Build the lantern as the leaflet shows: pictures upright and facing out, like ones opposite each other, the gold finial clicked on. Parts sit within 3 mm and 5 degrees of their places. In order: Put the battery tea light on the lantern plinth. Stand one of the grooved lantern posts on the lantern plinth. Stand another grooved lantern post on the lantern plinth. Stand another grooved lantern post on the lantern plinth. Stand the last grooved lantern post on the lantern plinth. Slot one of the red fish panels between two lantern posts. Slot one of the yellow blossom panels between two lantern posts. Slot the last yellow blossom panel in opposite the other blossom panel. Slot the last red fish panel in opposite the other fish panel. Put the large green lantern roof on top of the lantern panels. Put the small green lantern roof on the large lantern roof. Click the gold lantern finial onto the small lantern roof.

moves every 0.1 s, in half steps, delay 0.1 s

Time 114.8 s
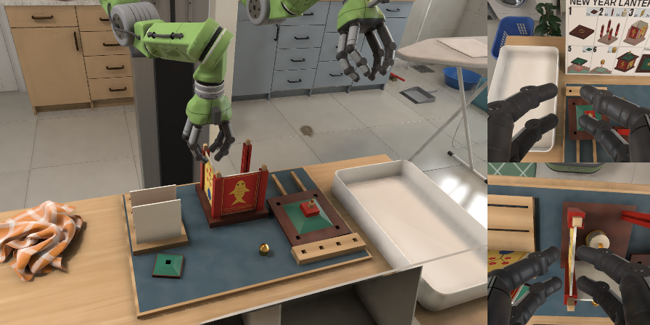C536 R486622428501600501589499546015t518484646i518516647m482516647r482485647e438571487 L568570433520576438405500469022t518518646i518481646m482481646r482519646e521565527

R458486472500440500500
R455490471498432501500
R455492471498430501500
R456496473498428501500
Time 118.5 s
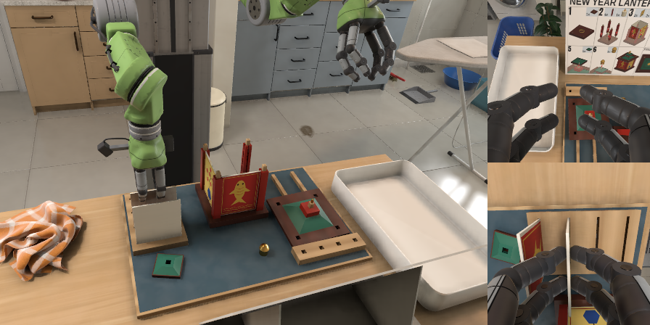C536 R458637407500600500468500595000t518492646i518507647m482508646r482492647e429567479 L568570433520576438405500469022t518518646i518481646m482481646r482519646e521565527

Rt500523486i500467477m500467478r500533477
Ri500468478m500469480r500532479
R501496502t500522487m500469480
R501484502
R498468501500502500500
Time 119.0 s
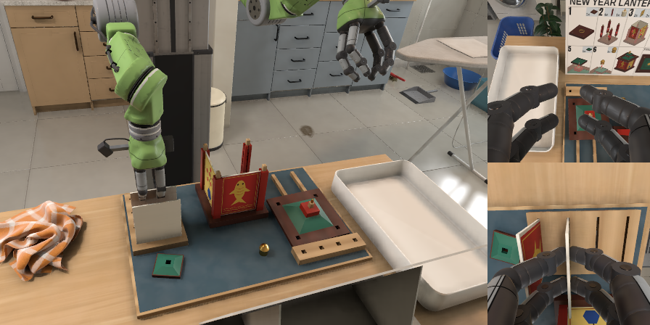C536 R458636407500600500468500595000t518493645i518506646m482506646r482494646e429567479 L568570433520576438405500469022t518518646i518481646m482481646r482519646e521565527

R498458501500504500500
R499452503500508500500
R499436503500518500500
R499420503500528500500
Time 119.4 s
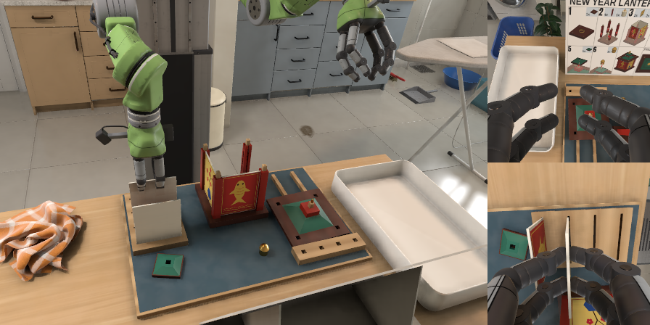C536 R458627407500600500473500596000t518493645i518506646m482506646r482494646e429564479 L568570433520576438405500469022t518518646i518481646m482481646r482519646e521565527

R499416503500534500500
R502418503502536499500
R512428509502538499500
R526440517503538501500
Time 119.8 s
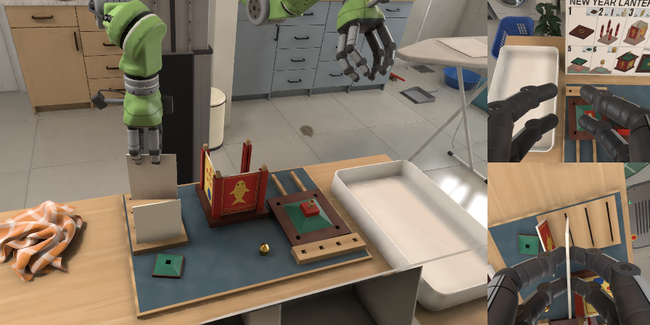C536 R458609407501600499498501600000t518493645i518506646m482506646r482494646e430558479 L568570433520576438405500469022t518518646i518481646m482481646r482519646e521565527

R550444529503546501500
R569446538500554500500
R580454545500558500500
R584462548502560499500
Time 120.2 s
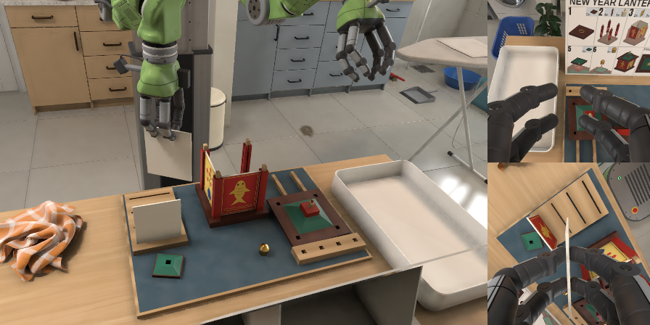C536 R470598414500600499534501594000t518493645i518506646m482506646r482494646e435555480 L568570433520576438405500469022t518518646i518481646m482481646r482519646e521565527

R587466548502560499500
R588472550502560499500
R588480550502558499500
R588484550502556499500
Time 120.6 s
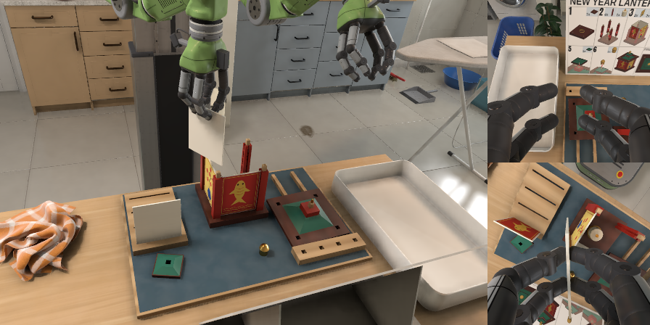C536 R490591424500600500572500569000t518493645i518506646m482506646r482494646e445553481 L568570433520576438405500469022t518518646i518481646m482481646r482519646e521565527

R588492550501550497500
R584500548499544498500
R568508541499534498500
R551516530501524497500
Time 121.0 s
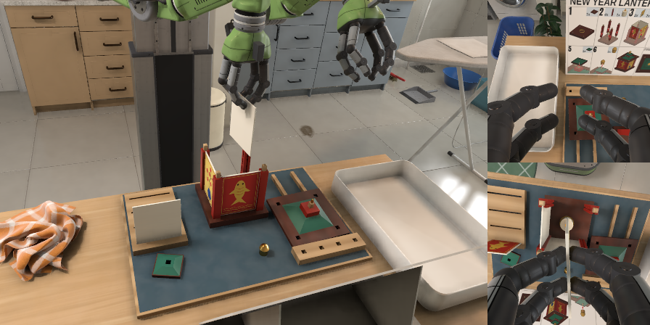C536 R509590435500600499592501539000t518493645i518506646m482506646r482494646e455555483 L568570433520576438405500469022t518518646i518481646m482481646r482519646e521565527

R530526519501512497500
R514526512
R503516505
hold
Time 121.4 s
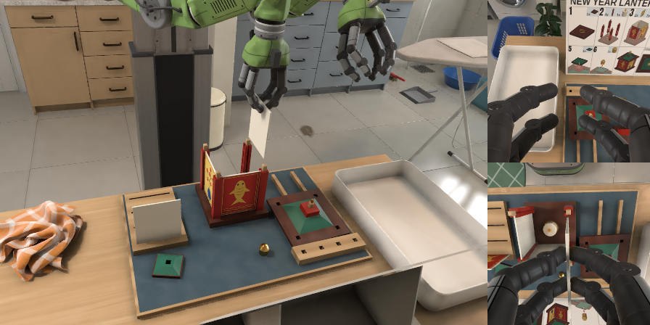C536 R515596438500600500595500532000t518493645i518506646m482506646r482494646e458559483 L568570433520576438405500469022t518518646i518481646m482481646r482519646e521565527

hold
R497498502500500500500
hold
R497500502
R495508503
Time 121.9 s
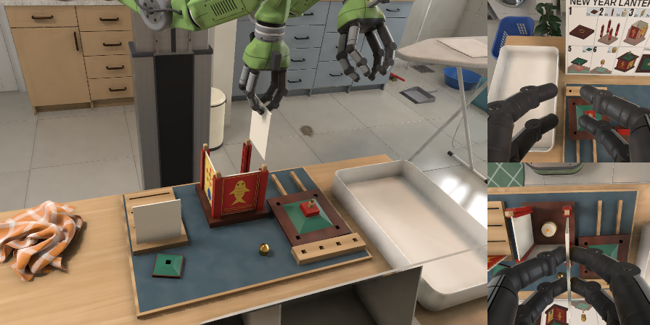C536 R516596438500600500595500532000t518493645i518506646m482506646r482494646e458559483 L568570433520576438405500469022t518518646i518481646m482481646r482519646e521565527

R493516504
R493520504
R495518503e497508502
R497512502e498502501
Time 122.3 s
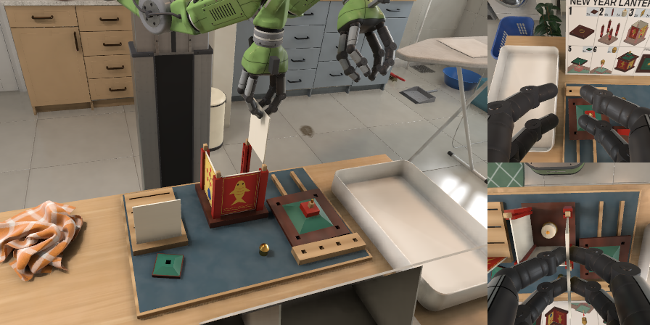C536 R515600439500600500595500532000t518493645i518506646m482506646r482494646e457562484 L568570433520576438405500469022t518518646i518481646m482481646r482519646e521565527

Re502500499
hold
hold
hold
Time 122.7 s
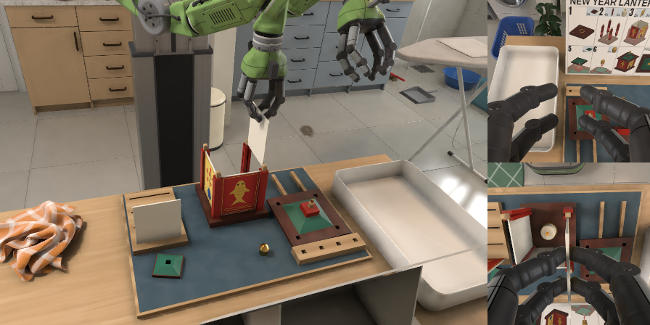C536 R515601439500600500595500532000t518493645i518506646m482506646r482494646e457562484 L568570433520576438405500469022t518518646i518481646m482481646r482519646e521565527

hold
Ri500467477r500531480
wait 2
R496500500
R496504500
R498506501
R498506501
R497506502
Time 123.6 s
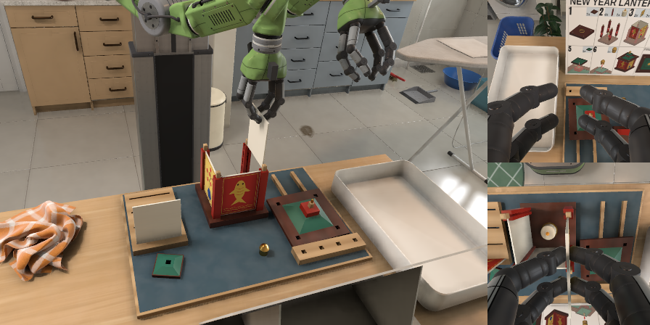C536 R515602439500600500595500532000t518493645i518506646m482506646r482494646e457563484 L568570433520576438405500469022t518518646i518481646m482481646r482519646e521565527

R497508502
R497510502
R497498502
hold
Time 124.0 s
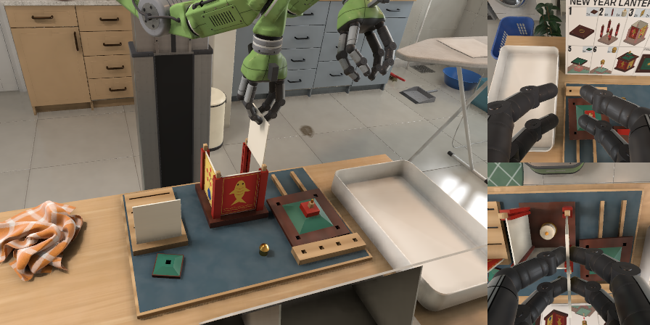C536 R515602439500600500595500532000t518493645i518506646m482506646r482494646e457563484 L568570433520576438405500469022t518518646i518481646m482481646r482519646e521565527

R497498502
hold
hold
hold
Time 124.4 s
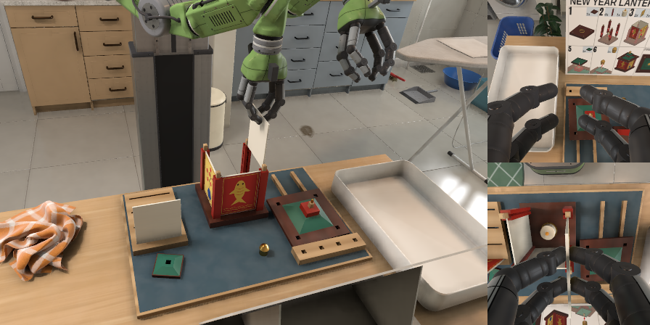C536 R515602439500600500595500532000t518493645i518506646m482506646r482494646e456563484 L568571433520576438405500469022t518518646i518481646m482481646r482519646e521565527

R497492502
R497488502
R497490502
hold
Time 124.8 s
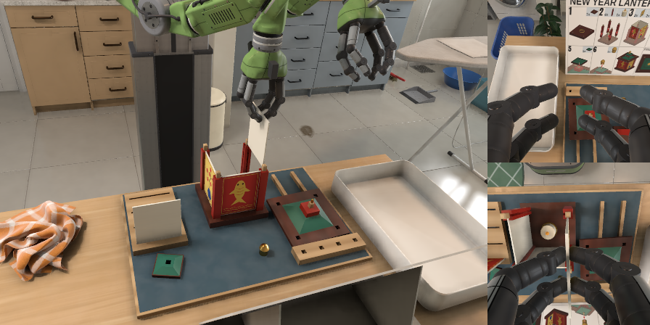C536 R515601439500600500595500532000t518493645i518506646m482506646r482494646e457562484 L568570433520576438405500469022t518518646i518481646m482481646r482519646e521565527

hold
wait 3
R498500501
hold
hold
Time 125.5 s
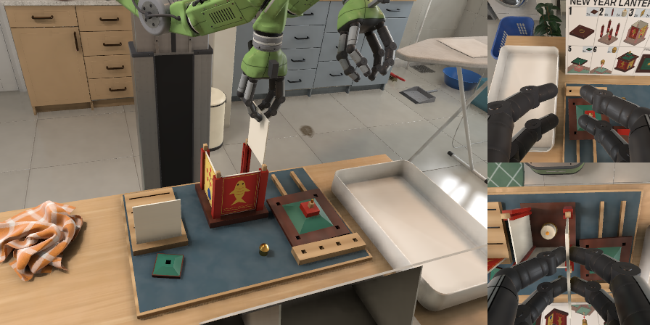C536 R515601439500600500595500532000t518493645i518506646m482506646r482494646e457562484 L568570433520576438405500469022t518518646i518481646m482481646r482519646e521565527

hold
R497502502
R498504504
hold
hold
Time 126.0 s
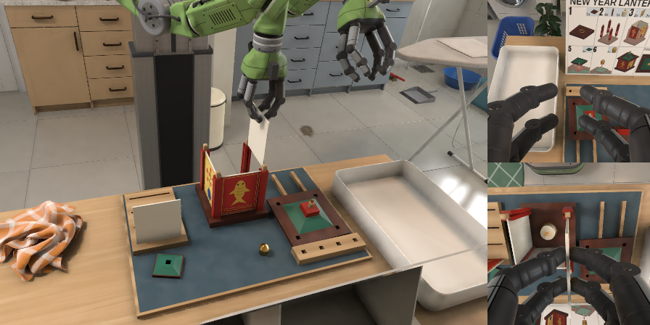C536 R515601439500600500595500532000t518493645i518506646m482506646r482494646e457563484 L568570433520576438405500469022t518518646i518481646m482481646r482519646e521565527

hold
R497498502500502500500
Rm500470481
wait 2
R498502501
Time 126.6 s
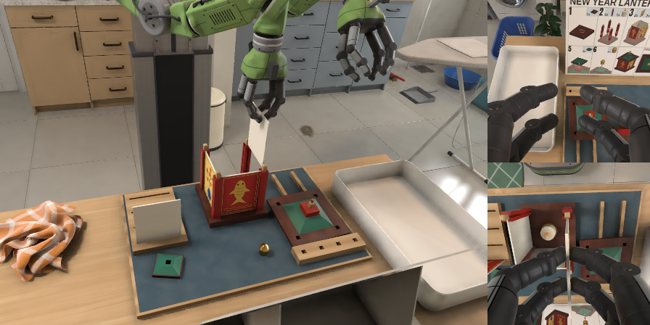C536 R515601439500600500595500531000t518493645i518506646m482506646r482494646e457563484 L568570433520576438405500469022t518518646i518481646m482481646r482519646e521565527

R498506501
R498508501
R497508502
R497506502
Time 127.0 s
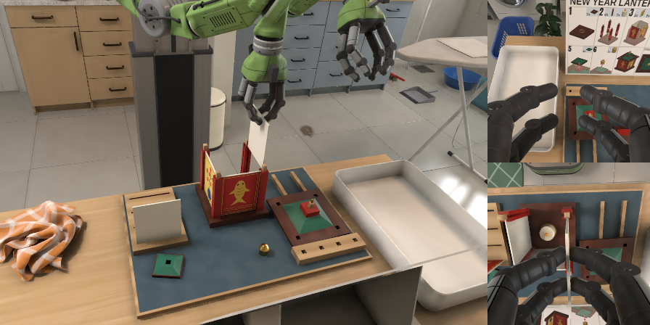C536 R515603439500600500595500531000t518493645i518506646m482506646r482494646e457564484 L568570433520576438405500469022t518518646i518481646m482481646r482519646e521565527

R497502502
hold
hold
R498516501
R497536499
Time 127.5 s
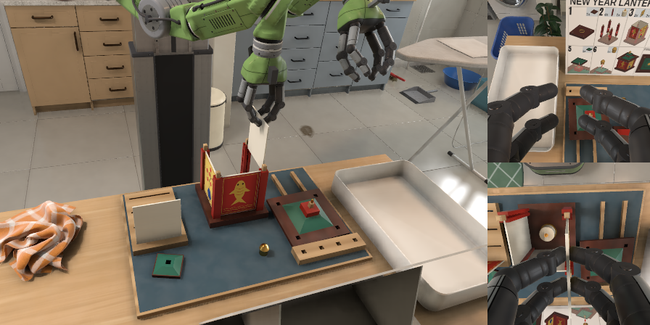C536 R515605439500600500595500531000t518493645i518506646m482506646r482494646e456565484 L568570433520576438405500469022t518518646i518481646m482481646r482519646e521565527

R496548500
R497552502
R498552501
R498552501
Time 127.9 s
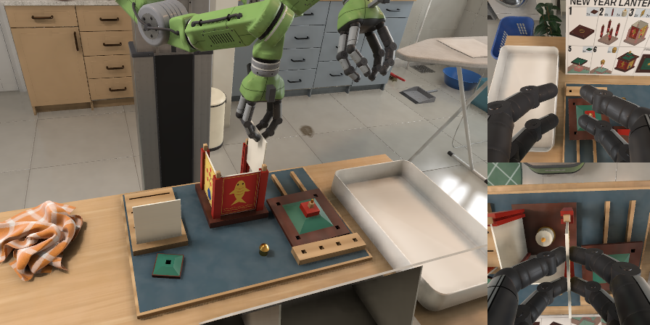C536 R515617439500600500595500531000t518493645i518506646m482506646r482494646e455570485 L568570433520576438405500469022t518518646i518481646m482481646r482519646e521565527

R496552500
R497552502
R498544501
R498534501
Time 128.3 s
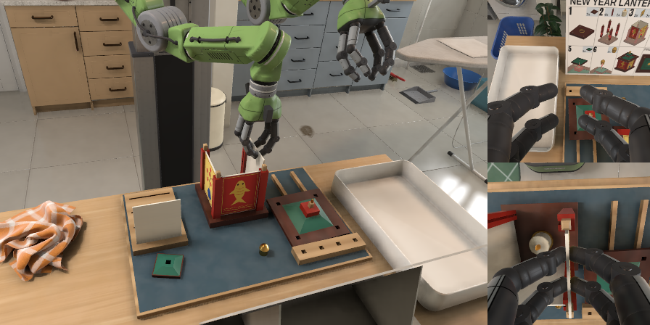C536 R515628439500600500595500531000t518493645i518506646m482506646r482494646e455573486 L568570433520576438405500469022t518518646i518481646m482481646r482519646e521565527

R497524502
R497516502
hold
hold
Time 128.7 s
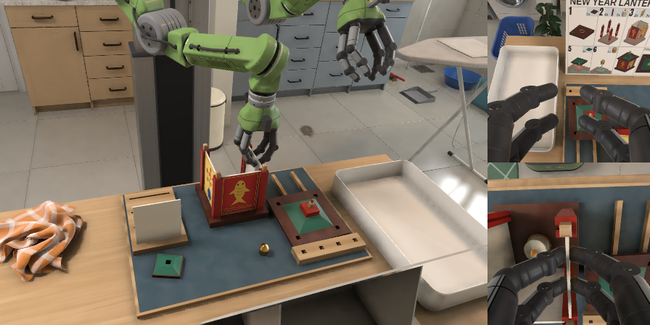C536 R515632439500600500595500531000t518493645i518506646m482506646r482494646e454574486 L568570433520576438405500469022t518518646i518481646m482481646r482519646e521565527

R497500502
hold
Rt500517491i500474484m500477487r500524486
Rt500506497i500491495m500492496r500509496
Rt500499500i500501500m500501500r500499500
Rt500499500m500501500r500499500
Rt500498500i500501500m500501500r500498500
Rt500498500i500501500m500501500r500498500
Rt500495500i500506500m500506500r500494500
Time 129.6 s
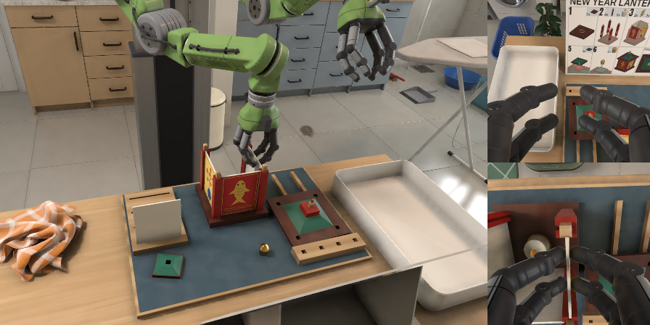C536 R515632439500600500595500531002t518490646i518508646m482509646r482490646e454575486 L568570433520576438405500469022t518518646i518481646m482481646r482519646e521565527

Rt500494500i500507500m500506500r500494500
Rt500496500
Rt500498501
R497494499
